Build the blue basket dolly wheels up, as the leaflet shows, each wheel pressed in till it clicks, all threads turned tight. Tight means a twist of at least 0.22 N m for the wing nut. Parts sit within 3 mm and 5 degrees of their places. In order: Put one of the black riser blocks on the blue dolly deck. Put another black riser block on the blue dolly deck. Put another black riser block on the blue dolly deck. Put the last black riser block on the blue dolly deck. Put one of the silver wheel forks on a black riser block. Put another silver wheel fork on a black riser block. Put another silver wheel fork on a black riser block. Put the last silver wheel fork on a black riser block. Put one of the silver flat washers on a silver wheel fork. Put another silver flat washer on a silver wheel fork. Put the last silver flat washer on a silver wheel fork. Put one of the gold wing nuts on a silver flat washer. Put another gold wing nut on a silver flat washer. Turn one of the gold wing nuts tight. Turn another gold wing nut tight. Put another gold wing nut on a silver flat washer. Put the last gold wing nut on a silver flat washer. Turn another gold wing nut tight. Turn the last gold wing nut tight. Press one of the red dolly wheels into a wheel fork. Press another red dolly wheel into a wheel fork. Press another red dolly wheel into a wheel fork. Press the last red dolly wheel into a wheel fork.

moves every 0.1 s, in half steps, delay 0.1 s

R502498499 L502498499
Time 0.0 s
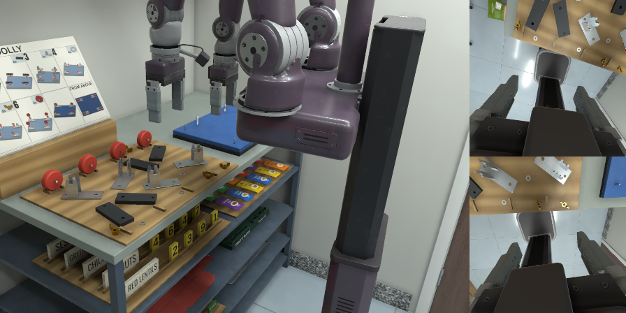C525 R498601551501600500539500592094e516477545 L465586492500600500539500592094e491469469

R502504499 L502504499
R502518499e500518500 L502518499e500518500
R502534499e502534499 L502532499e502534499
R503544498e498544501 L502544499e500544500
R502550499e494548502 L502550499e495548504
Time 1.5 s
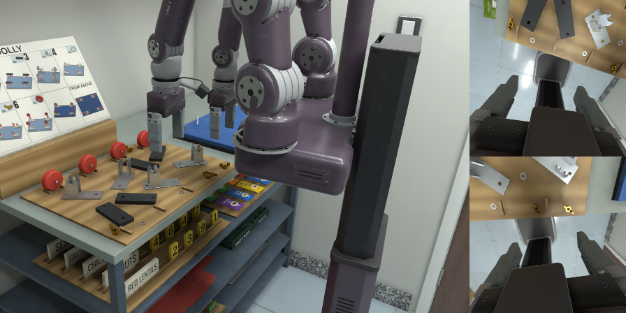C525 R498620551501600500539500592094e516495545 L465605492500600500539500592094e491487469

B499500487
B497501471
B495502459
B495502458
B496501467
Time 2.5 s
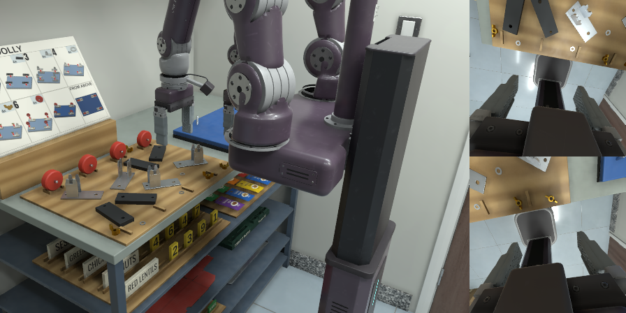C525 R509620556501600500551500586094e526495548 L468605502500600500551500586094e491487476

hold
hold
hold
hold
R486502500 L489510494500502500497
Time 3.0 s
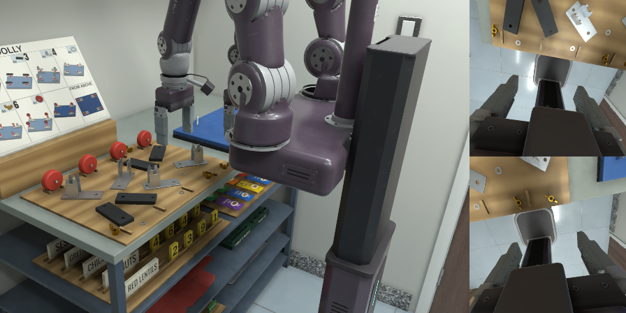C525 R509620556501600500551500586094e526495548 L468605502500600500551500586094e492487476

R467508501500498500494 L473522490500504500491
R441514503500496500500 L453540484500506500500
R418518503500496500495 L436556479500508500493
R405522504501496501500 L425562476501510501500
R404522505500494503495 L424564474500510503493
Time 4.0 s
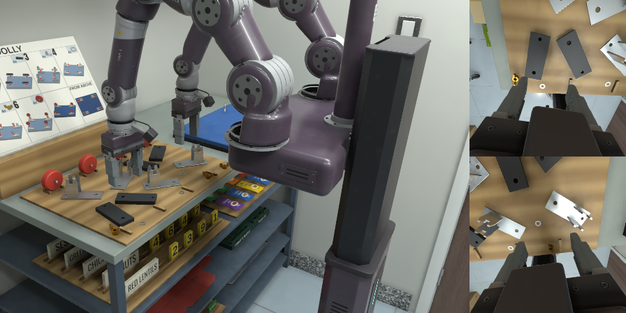C525 R465631559501600500544499590068e502516548 L434635492501600500564499577062e459514478

R405522507500494503496 L465528487499506501500
R408520507500494503500 L483512494
R415520505500496503500
R435514505500496503500
R458508503
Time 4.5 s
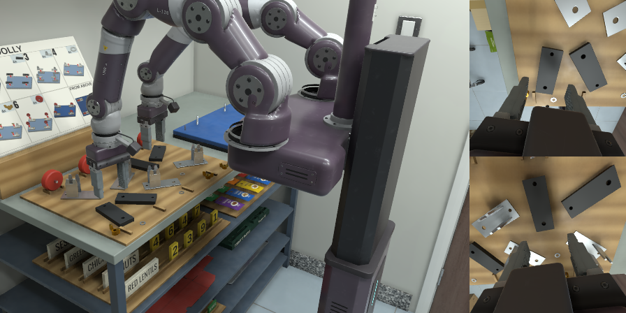C525 R440637561501600500539500592064e491534548 L429639490500600500566500575062e456518477

R480504503
R496500501500500503497
R501496501500500503497
R503498500
hold
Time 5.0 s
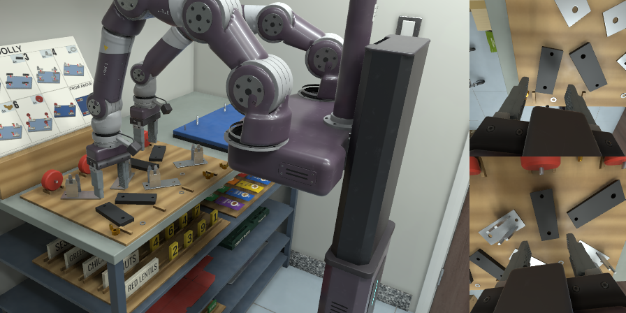C525 R438638561500600500539500592061e491536548 L429639490500600500566500575062e456518477

hold
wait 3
R503496500 L506496500
hold
R506496500 L503498500
hold
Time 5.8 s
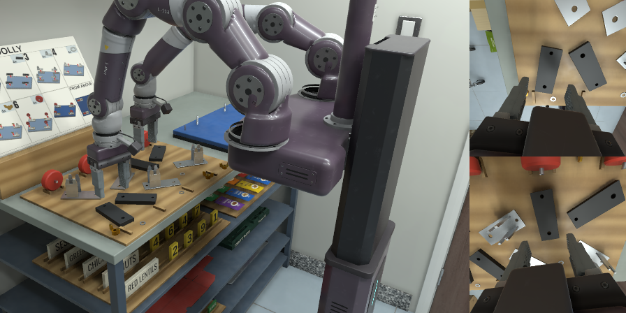C525 R438638561500600500539500592061e491536548 L429639490500600500566500575062e456518477

R503498500
R503502500 L503500500
R503512500 L503508500
R503524500 L503522500
R500544500 L500542500
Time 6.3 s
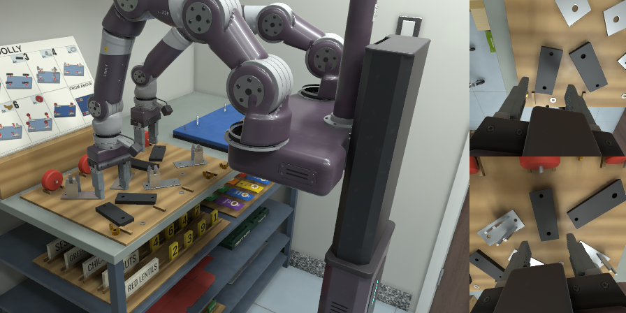C525 R438642561500600500539500592061e490538548 L429642490500600500566500575062e455520477

R503562500 L500556500
R503562500 L500554500
R503550500 L503544500
R503534500 L504530499
R503520500 L504516499
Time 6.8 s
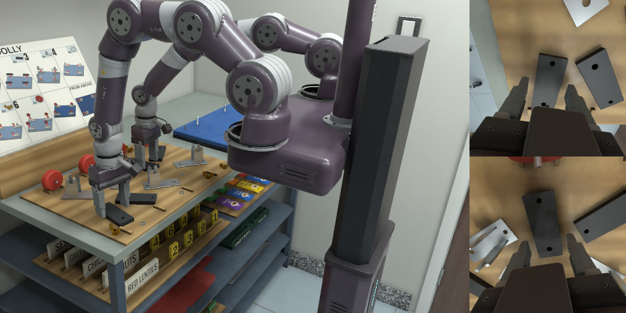C525 R438655561500600500539500592061e489551548 L429655490501600499566500575062e451532479

R503508500 L501506501
hold
hold
L501498499
R503498500500500500475 L501498499500500500474
hold
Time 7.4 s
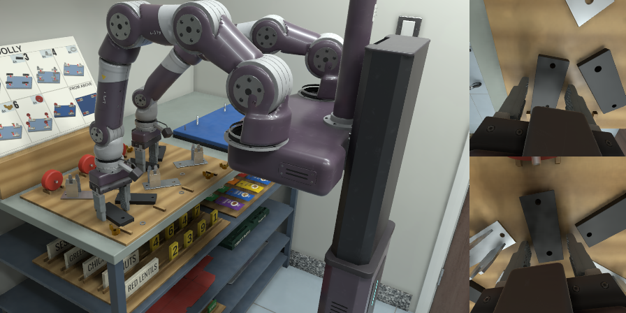C525 R438657561500600500539500592055e489552548 L429656490500600500566500575059e451533479

L503498500
hold
R503494500 L503496500
R503482500 L503482500
R501466499500500500490 L503462500501500501490
R504440499 L503436500
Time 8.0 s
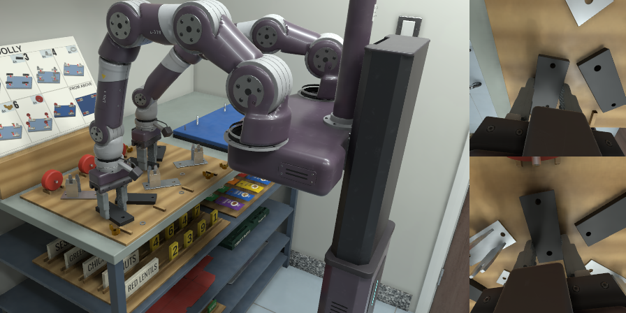C525 R438653561500600500539500592043e489549548 L429652490500600500566500575043e452529479

R504420501500506500500 L500416503500492500500
R508422514500534500500 L491422520499462499500
R514438525499564499500 L484440538499432499500
R517464534499582499500 L477466551500412500500
R517486537500592500500 L477490554500404500500
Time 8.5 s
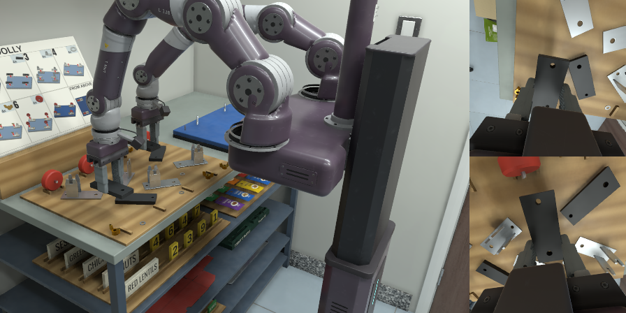C525 R440637565500600500568500574043e492535551 L426635495500600500535500594043e457518480

R517494537500594500500 L476498555500402500500
R518496535500592500500 L477498554501402501500
R518498533500590500500 L479498552501402501500
R517498531501584501500 L479496552501402501500
R513496524501564501500 L477498554501404501500
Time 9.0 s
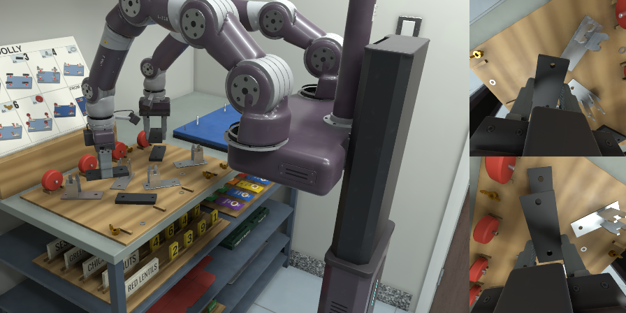C525 R445636575500600500599500487043e494533556 L418635512500600499437501578043e456525487

R510496516500540500500 L477498548501410501500
R504498507500520500500 L483498537501430501500
L491498523501454501500
L499498510501478501500
L501498501
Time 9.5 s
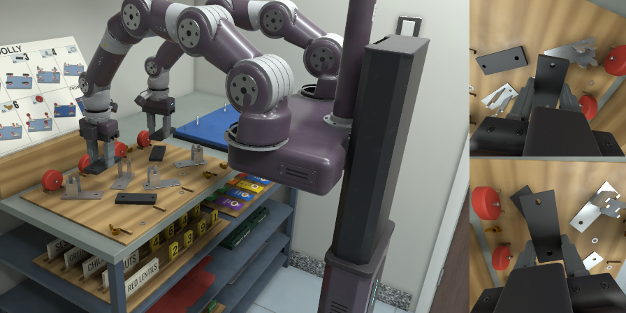C525 R445636578500600500595500468043e495533558 L414635521500600500406500533043e456530491

hold
L501498499500500500500
R503498500
B501496500
B501489500
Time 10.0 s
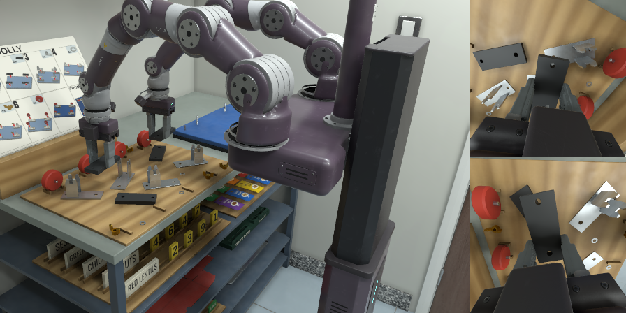C525 R445636578500600500595500468043e495533558 L414635521500600500405500532043e456530492

B502481500
B503473500
B504466501
B505459501
B506453500
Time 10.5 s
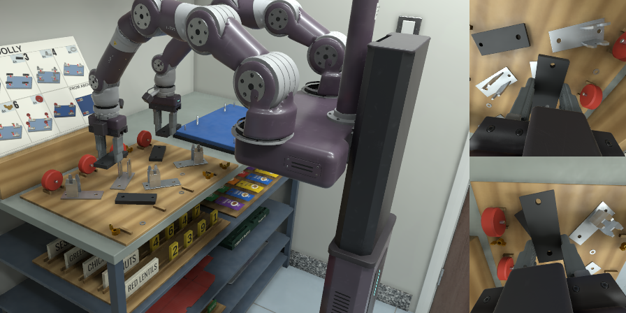C525 R452636593500600500595500469043e502533573 L421635536500600500405500532043e462530506

B507447500
B507443501
R504498501 B507439501
B508436500
B508433500
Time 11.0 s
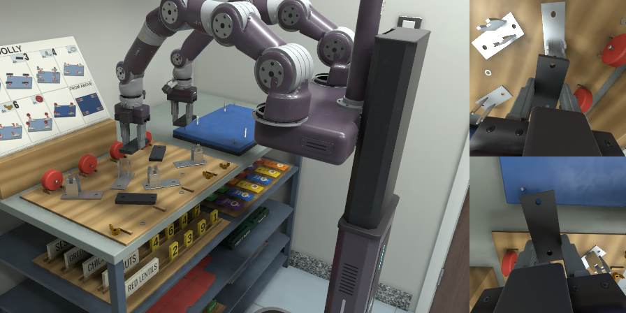C525 R463636619500600500595500469043e514533603 L432635562500600500405500532043e475530536

B508431500
B509431501
B509431501
B508432500
B508435500
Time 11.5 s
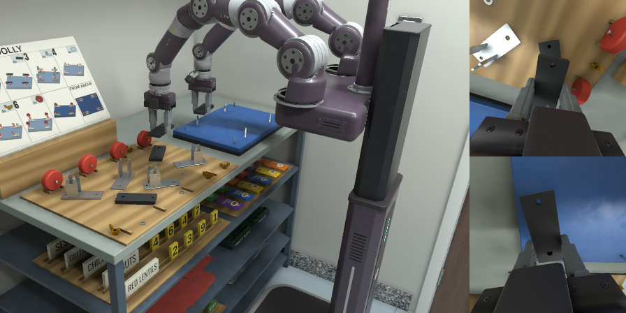C525 R480636658500600500595500469043e529533638 L449635601500600500405500532043e491530571

B508438501
B507441501
B506446500
B506452500
B505457500
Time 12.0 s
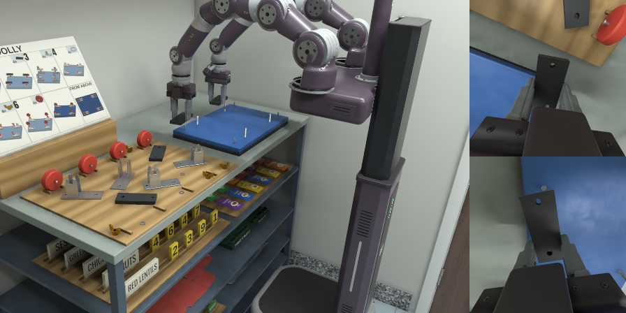C525 R492636687500600500595500469043e542533667 L461635631500600500405500531043e503530600

B504463501
B504471501
B503479500
B502487500
B501494500
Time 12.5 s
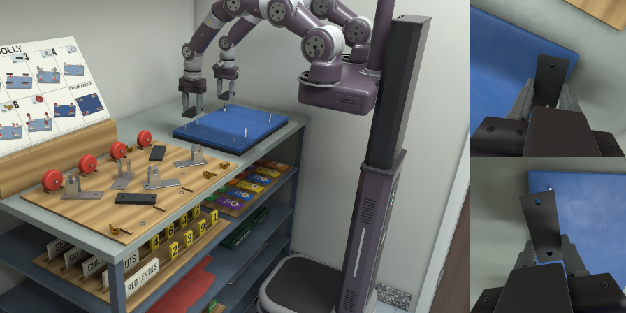C525 R498636700500600500595500469043e547533680 L467635644500600500405500531043e509530614

hold
hold
hold
hold
hold
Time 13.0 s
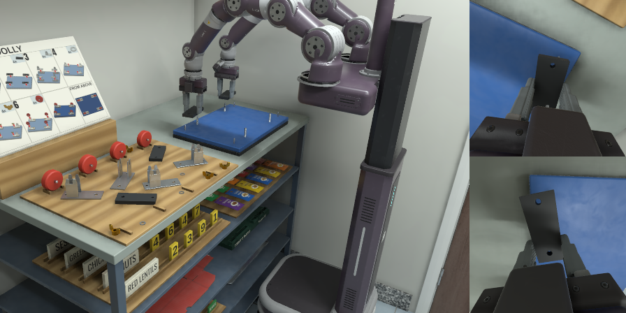C525 R498636700500600500595500469043e547533681 L467635644500600500405500531043e509530614

R504510501 L504510501
R506524503 L507524501500502500500
R506526503 L504526501
R504520501500502500500 L503520500500504500500
R503514500500510500500 L501514501500510500500
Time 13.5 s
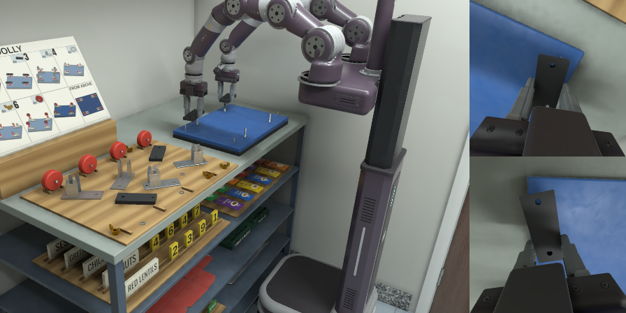C525 R498641701500600500595500469043e547537682 L468640644500600500405500533043e508534615

R504508499500520500500 L497506503501518501500
R506502497501526501500 L494502503501526501500
R506500497501528501500 L494500503500528500500
R504498499500518500500 L496500501500518500500
hold
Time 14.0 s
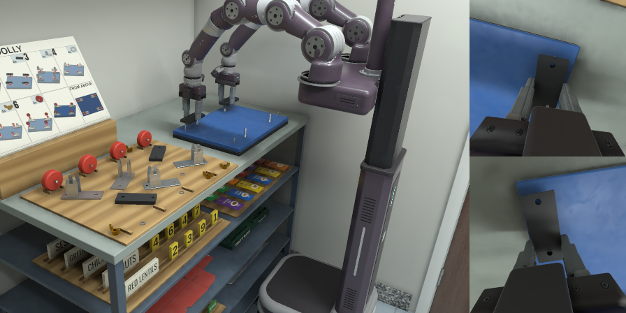C525 R499643701500600500587500451043e547538682 L466642645500600500414500551043e507537615

hold
hold
R503506497 L501504499
R501514499 L501512499
R501514499 L501514499
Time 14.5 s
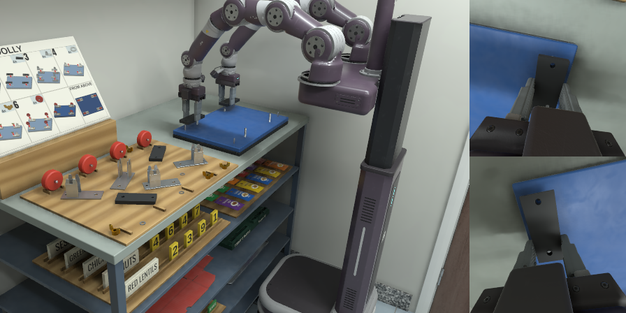C525 R499645701501600500587500450043e546539682 L466644645500600500414500551043e507538616

R503510500 L503510500
R503504500 L503506500
hold
R501498499
hold
R501500499 L501498499
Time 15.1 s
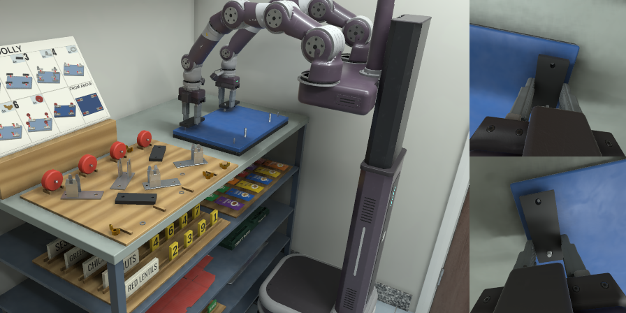C525 R499647701500600500587500450043e546541682 L466646645500600500414500551043e507540616

R503510500 L501508499
R504520499 L503520497
R501520499 L503520500
R501512499 L503514500
R503506500 L501506499
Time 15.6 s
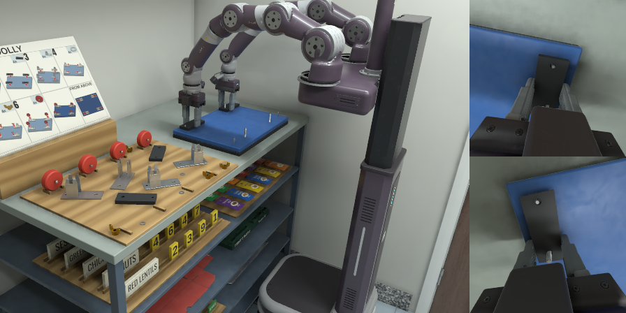C525 R499651701501600500587500450043e546545682 L466650645500600500414500551043e506543616

hold
hold
R501502499500502500515 L504502499500500500515
hold
L501500499
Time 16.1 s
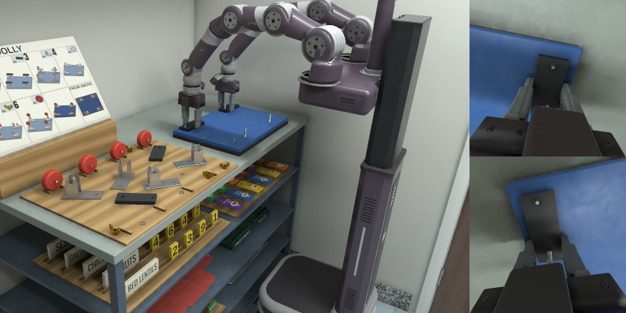C525 R499651701501600500586499449043e545545682 L466650645500600500414500551058e506544616

hold
hold
hold
hold
hold
